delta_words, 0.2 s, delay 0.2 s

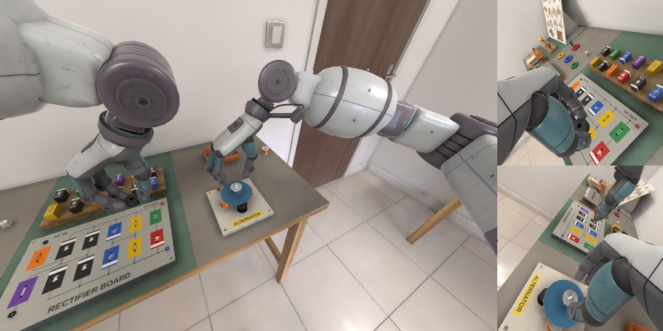R -37 312 344, 1 100 0, -93 1 -37, 43, tips 22 26 153, 30 89 155, 6 90 154. L -253 275 235, 0 100 1, 99 0 17, 21, tips 22 -35 153, 30 -77 154, 6 -75 154. Base. Head -20 39. Camera 431, 0 63 78, 100 0 0

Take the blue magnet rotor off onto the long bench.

R left 1 down 41 near 2 tipaway 0 open 1t500500500i500500500m500500500 L right 0 close 15t502488497i500507497m500503499 B500500500
